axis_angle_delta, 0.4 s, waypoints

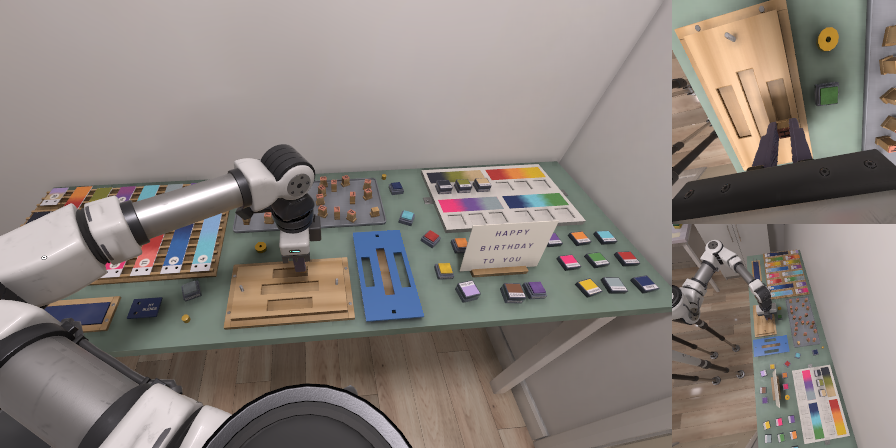R 620 -28 56, 0 0 -100, 99 -14 0, 16. Base. Head -13 48. Camera 247 -17 571, 65 -15 -74, -22 -98 0

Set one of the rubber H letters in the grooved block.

position: 0.0 -0.1 -1.3; rotation: 0.14 0.93 -0.35 0.5; gripper: 1.0
base: -0.1 0.0 0.0
